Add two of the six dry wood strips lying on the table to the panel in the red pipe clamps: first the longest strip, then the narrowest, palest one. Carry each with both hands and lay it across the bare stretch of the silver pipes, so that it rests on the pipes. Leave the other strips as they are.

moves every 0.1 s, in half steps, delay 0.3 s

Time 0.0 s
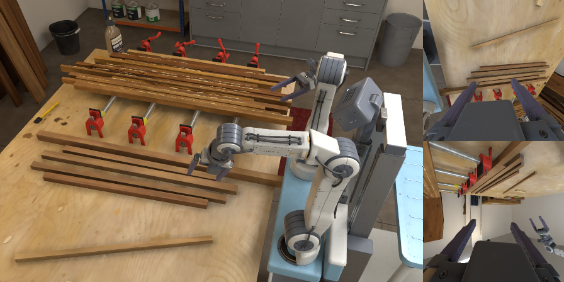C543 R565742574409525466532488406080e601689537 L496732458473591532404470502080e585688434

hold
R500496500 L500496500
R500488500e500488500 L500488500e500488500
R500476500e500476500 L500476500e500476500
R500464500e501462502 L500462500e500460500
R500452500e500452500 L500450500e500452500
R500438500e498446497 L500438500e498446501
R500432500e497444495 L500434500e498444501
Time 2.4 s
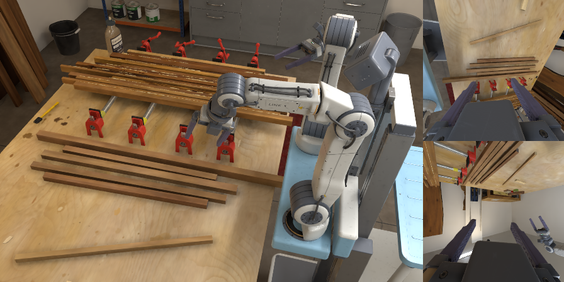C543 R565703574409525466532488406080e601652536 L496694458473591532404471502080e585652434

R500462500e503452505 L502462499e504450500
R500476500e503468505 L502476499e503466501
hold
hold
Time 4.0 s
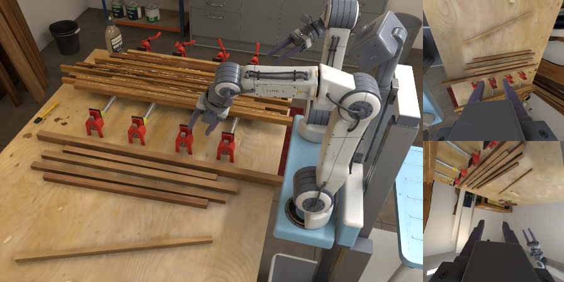C543 R555702574418541460545502411041e598638537 L493692465470589533408463514041e584638433

R441554496539470492500 L493562545493522516500
R441554496540470494500 L493564545494522517500
R438554496539470497500 L493564545494524517500
R436554496539470497500 L494566547493524516500
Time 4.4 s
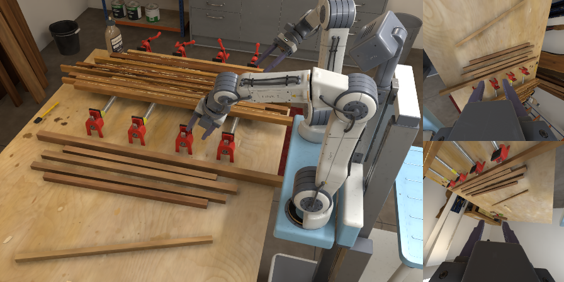C543 R545711573428555457559517421041e596639537 L490702473466588534414456527041e582638433

R432556497538468499500 L494568547491524517500
R429558496538468499500 L493568550491524517500
R426560495538468502500 L494572551491526517500
R424562494538466502500 L494574551489528517500
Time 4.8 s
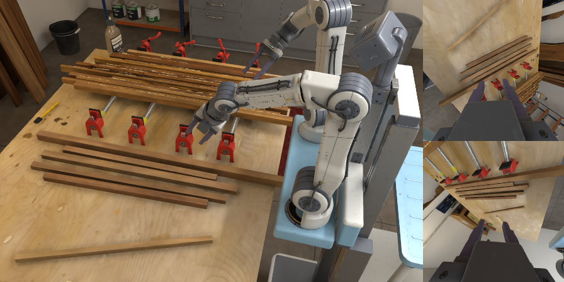C543 R534721572438567460574532441041e592639539 L489714481463586535424450541041e577638433

R423566493536466503500 L495578553489528517500
R421568494536466503500 L496578555487528518500
R418570493537466505500 L495580557486528517500
R416572492537466505500 L497582557486528517500
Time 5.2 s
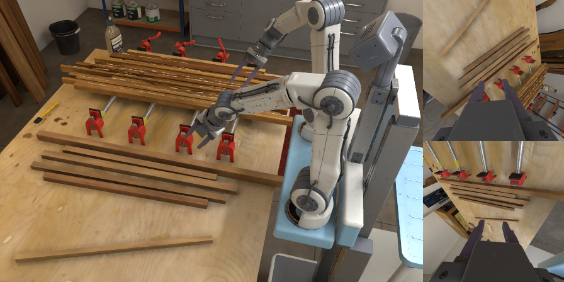C543 R522731571445575463583543464041e585641543 L488725489460584536436446555041e570638437

R413574491535466506500 L498584558486528517500
R410574490535466506500 L501586559486528517500
R411572492536466507500 L501586559486528517500
R409570493536466507500 L502586561485528515500
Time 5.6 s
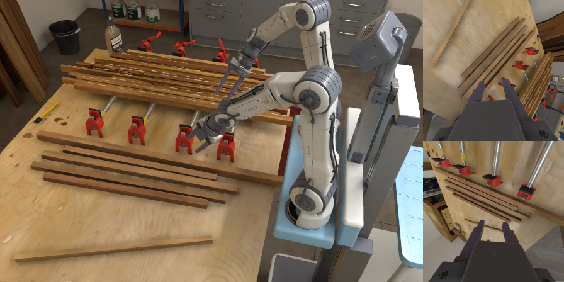C543 R510741570449580468586549486041e578643547 L487737497458583536449445566041e562639443

R409568493536466507500 L503584560485526515500
R409568493536466507500 L503584560485526515500
R412568494535466506500 L502586558485526515500
R415568495535464506500 L501584559485526515500
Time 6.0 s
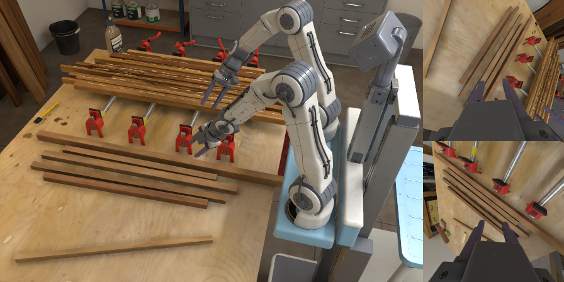C543 R496753569452584475584552513041e566648551 L486751507456582536465448577041e551643454

R419568495536464503500 L498584558485526515500
R425568493536464503500 L498582558485528515500
R432570492535464501500 L495580557486528517500
R436572492534464499500 L494576558485528518500
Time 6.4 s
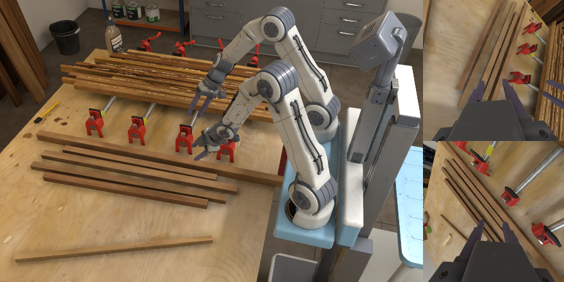C543 R481765567453587483577549539041e553656552 L486765516454582535481452586041e542650467

R441574492534464499500 L494572558485528518500
R445574492533462498500 L492570559487528518500
R449574490533462498500 L491568558487528518500
R450574489533462498500 L489566559487526518500
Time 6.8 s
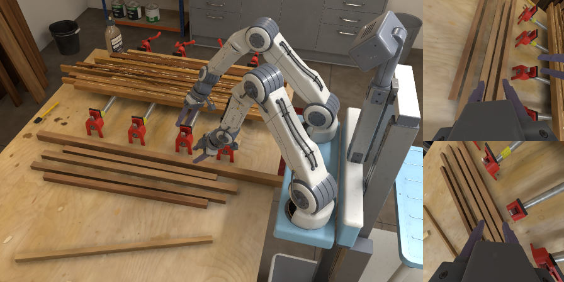C543 R470776566456589490566540563041e542664551 L485778526453581536499459591041e536661479

R452574488531462499500 L491564558487526518500
R452574488529464498500 L490562556487526518500
R453572485527466499500 L491562553489524517500
R454568487523468501500 L490558549491522517500
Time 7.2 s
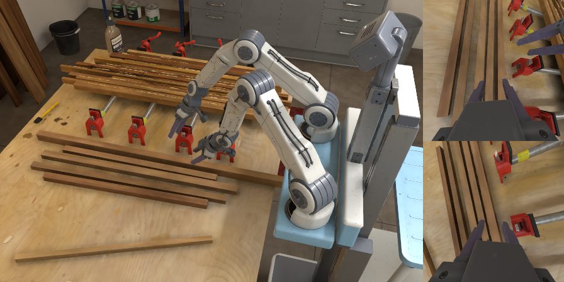C543 R460790564458591499549524584041e530677548 L484791536450578537519468593041e533675491

R457564485519474501500 L492556543492518514500
R461558487516478500500 L495550540494514510500
R465548490512484500500 L495544532495510507500
R471538493 L497536524
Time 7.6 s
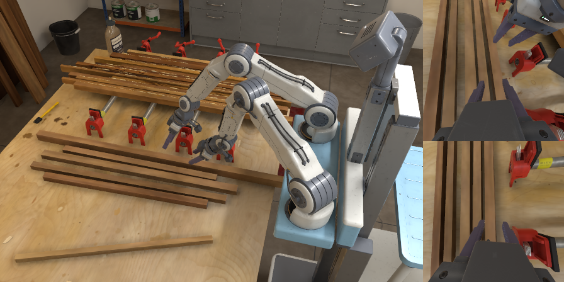C543 R453800562459591504534512593041e525686546 L482800544448576538532476592041e531684496

R482524496 L499524514
L500512509
hold
hold
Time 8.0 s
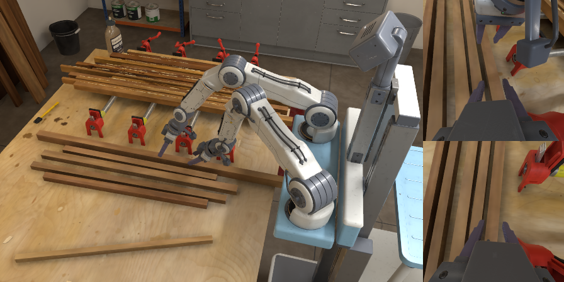C543 R447809561458591506524505597041e520695545 L481808550446575539539481590041e531692500

hold
hold
R500502500 L500502500
R498508501 L499506503
R498512501 L499510503501500502500
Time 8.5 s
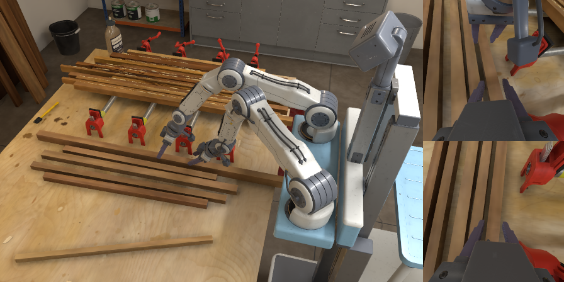C543 R446811560458590506523504597041e520697544 L481809551446575539540481590041e531694501

R498514501 L499512503
R500514500 L500514504
R501514502 L500512504
R501514502 L501512506
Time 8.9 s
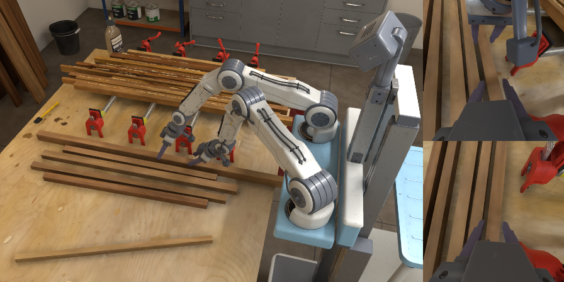C543 R446812561458590506523504597041e520698545 L481810551446574540540481590041e531695501

R500512504 L501514506
R499512503 L503514505
R501514502 L502514503
R500514500 L501514502
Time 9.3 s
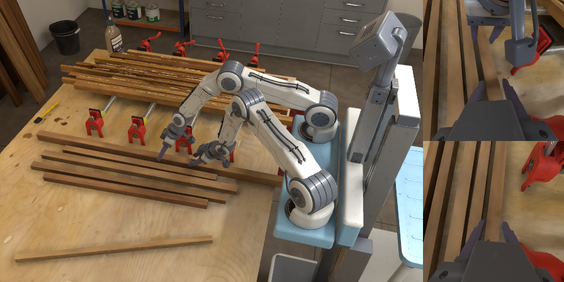C543 R446814561458590506523504597041e519701545 L481813552446574540540481590041e531698502

R500516500 L501516502
R500514500 L499516503
hold
hold
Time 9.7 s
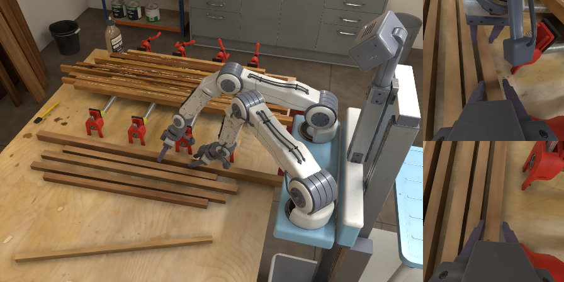C543 R446816561458590506523504597041e519702545 L481814553446574540540481590041e531699503

hold
R500500500
hold
R500500500500498500460 L501500502500502500460
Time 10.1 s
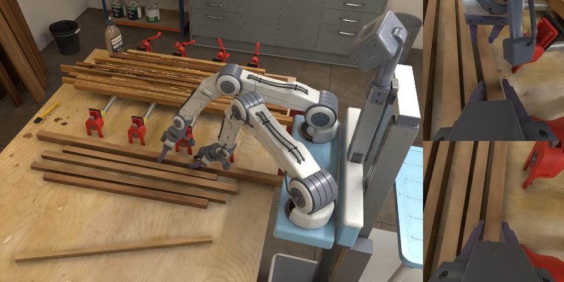C543 R446818561458590506523504597041e518704545 L481816553446574540540481590041e531701503

hold
hold
hold
L501498502
R497488502 L497488502
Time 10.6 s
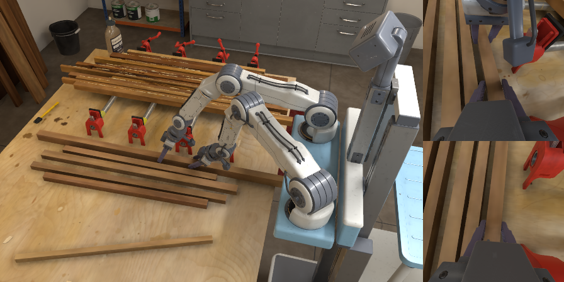C543 R446818561458590506523504597033e518704545 L481816553446574539539481590038e531701503

R494472501 L495472503
R490446503500498500500 L491446505
R489420504 L489420509503502501500
R490394506 L492398511
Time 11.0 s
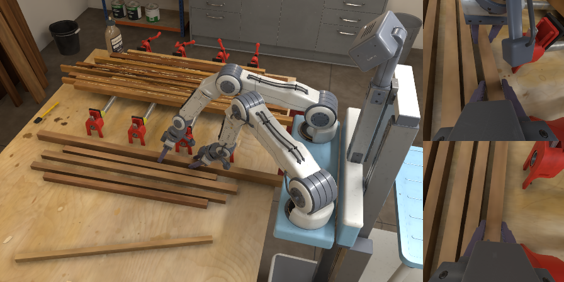C543 R446817561458591507524504597033e519703545 L481815553446575538539482590037e531700503

R495370507 L497380515
R502358515 L503368521
R508356523 L509366529
R510364535497496504500 L511372540503506501500
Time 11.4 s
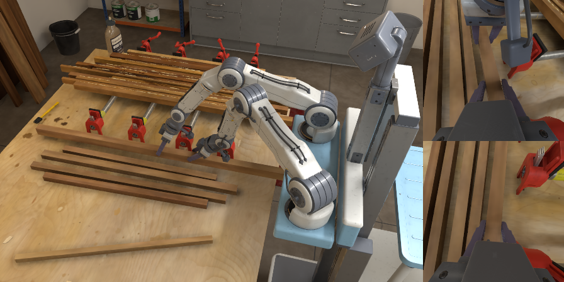C543 R445804563459591508525503597033e521693545 L480801554446575538539482590037e533689500

R510376547497498502500 L511382549
R505394559497500502500 L505400559503508498500
R498414567497500502500 L497420565505510497500
R492436576497502502500 L492442573505512497500
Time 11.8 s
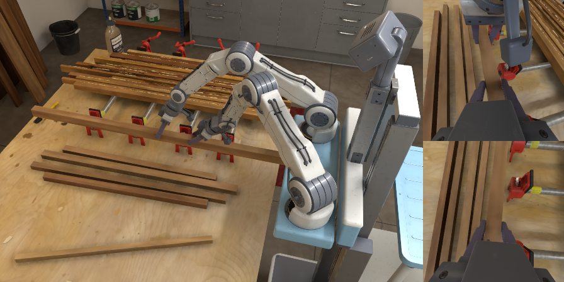C543 R447782568458591508525503597033e528679546 L482781559445575538540483590037e539675495

R488452582497502504500 L486458578505512497500
R486468590496504505500 L484474587503514498500
R484482598496504505500 L483486594503514498500
R485496609496504505500 L485500605504514500500
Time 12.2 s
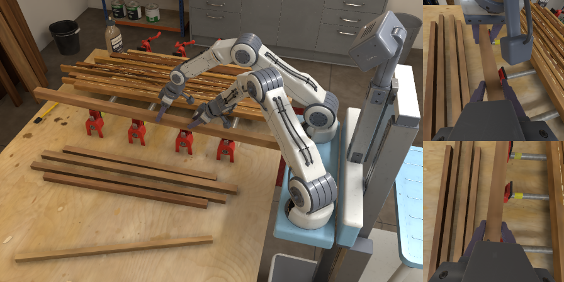C543 R446772580459591510529503596033e531677550 L481770569447575540543483589037e541674495

R490510618497504504500 L488514614506514499500
R505528621 L504532619
R522542614 L524548617506508499500
R546554591497490504500 L552560602504502500500
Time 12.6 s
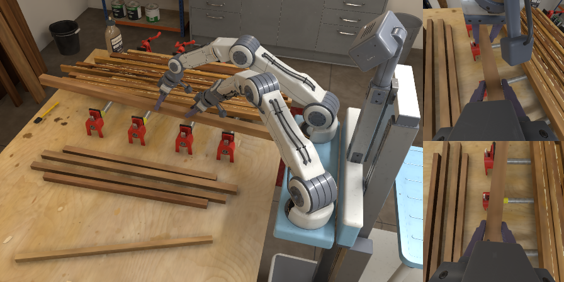C543 R444771594459591511533503594033e531682556 L478769582449575542547484587037e540681499

R567560568497486504500 L575568582504496500500
R581564539497482504500 L590570560504494500500
R587562520497480504500 L597570542505492502500
R584558506497480502500 L592568526505492502500
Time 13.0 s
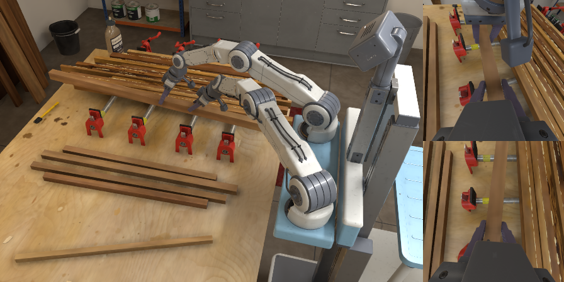C543 R448779612459591511533503594033e531693566 L482777600449575542546483587037e541701508

R576554497498482501500 L585564517504494500500
R564548492498486501500 L569558510504498500500
R551542490498488501500 L557552505504500500500
R541534491 L545544503504502500500
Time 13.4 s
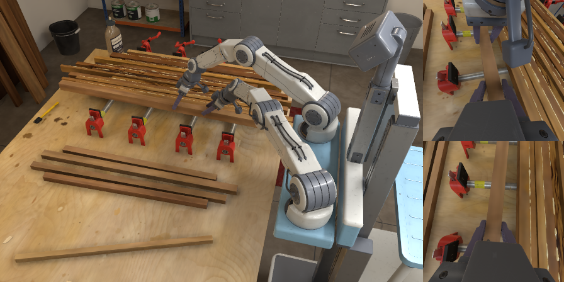C543 R462790616458590508526504596033e536691572 L496788606446575538540483590037e549717514

R529526491 L532536500
R518516492 L522524502
hold
hold
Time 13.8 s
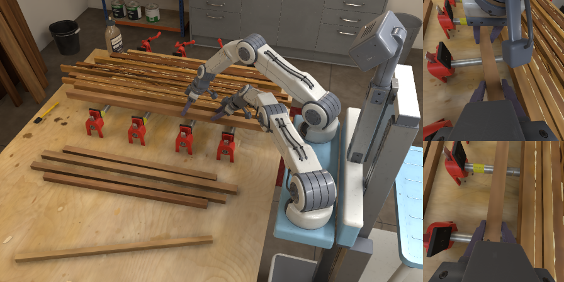C543 R470798615457590507523503597033e538691575 L505796606444575537537483591037e555722516

hold
hold
R502494499498496501500 L500500500500500500500
hold
hold
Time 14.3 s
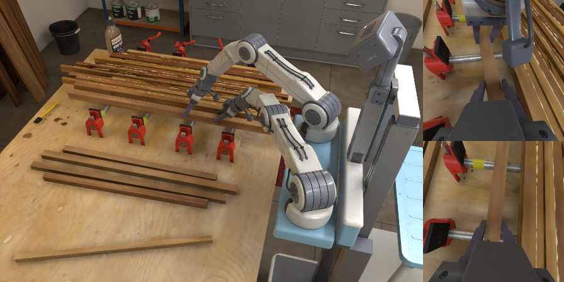C543 R472799615457590508523502597033e539690575 L507798606444574537537483591037e556722516

hold
R502494499 L500500500500500500500
hold
hold
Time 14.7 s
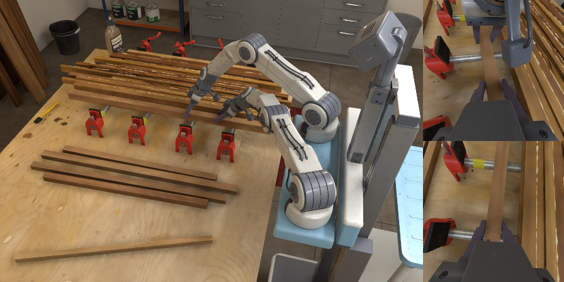C543 R472799615457590508523502597033e539690575 L507798606444575536537483591037e557723516

hold
R500498500500500500512 L500500500502502499512
hold
hold
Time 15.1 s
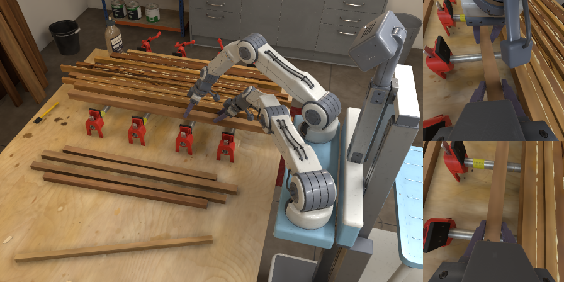C543 R472799615457590508523502597033e539690575 L507798606444575535536484592036e557724516

hold
L498498501
R498488497496496500500 L498486501503504498500
R494470497495494498500 L496474500504506495500
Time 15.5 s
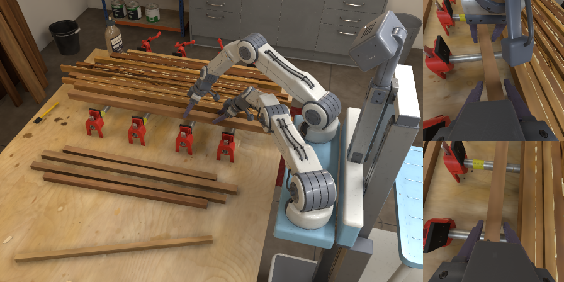C543 R472799615457590508523502597045e539690575 L507798606444575536537483591048e557723516

R485444497495492503500 L482458487501508490500
R475424496494488506500 L466448471500510484500
R462416489494484510500 L443444451500510479500
R449416482493480513500 L425446434504508477500
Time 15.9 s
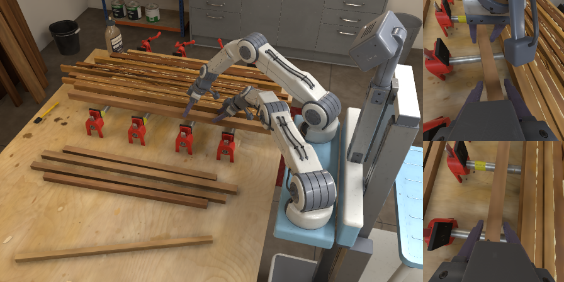C543 R471795614457590505520504598045e539689575 L506794605447575539539481590048e555716515

R439428468493478516500 L413450418505504481500
R432440455494476517500 L409456406507500484500
R429458434494478515500 L418460394506496490500
R428472416497482511500 L430466386503492494500
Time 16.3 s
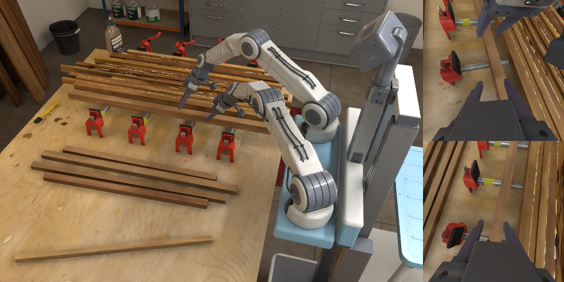C543 R465783613452588499512508599045e541685574 L497787598456580542541476588048e548703512

R430488395498486505500 L450476381499488498500
R437500382 L468484381495486498500
R445512373499494498500 L486494384493484499500
R454518368501498497500 L495498388491484500500
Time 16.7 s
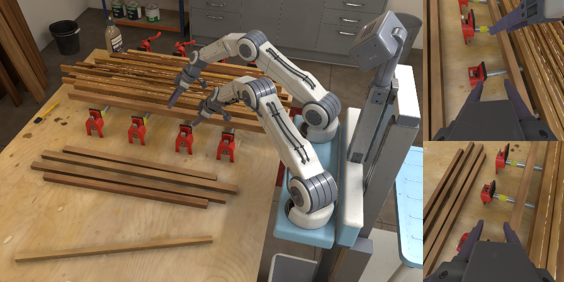C543 R454777602446584490500511599045e538685571 L484781581460581543538471588048e539687502

R462522366501498497500 L500504393490486503500
R468524364503500496500 L501506394491486505500
R473528364 L499510395492486507500
R474528363501498497500 L497512396492486507500
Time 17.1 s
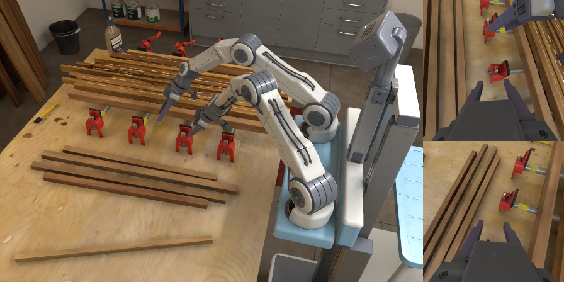C543 R444779578447584489497511599045e531683558 L482779560456582536529475592048e537675494

R476530362 L493516396492488507500
R476528362500496500500 L489520394494488506500
R478530361498494501500 L487524390494488506500
R476530362497492502500 L488528388496490505500
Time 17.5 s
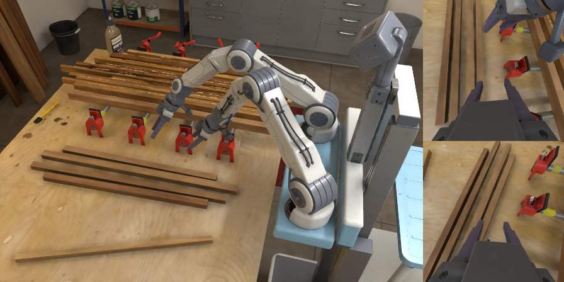C543 R440783556449585489496510599045e527682546 L481781543451582529523480595048e537669489

R475530361496492500500 L486532384497490504500
R475530361494492501500 L487536381497490502500
R477530360494490501500 L488538383497490499500
R478532361495490503500 L490540382496490497500
